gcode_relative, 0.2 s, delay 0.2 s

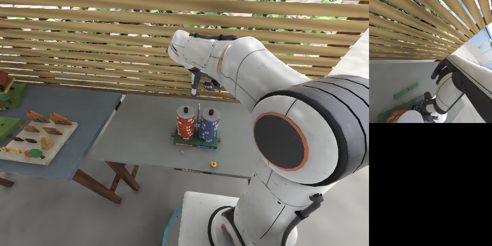R 596 143 275, -1 -2 -100, 70 -72 1, 30, tips 23 30 159, 23 99 157, 9 62 106, -14 57 94, -30 55 84. Base. Camera 17 167 736, 63 8 -77, 12 -99 0

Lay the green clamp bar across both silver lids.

G91 G1 X6.1 Y-0.1 Z-12.9 A0.0 B-0.1 C-8.4 S24.3
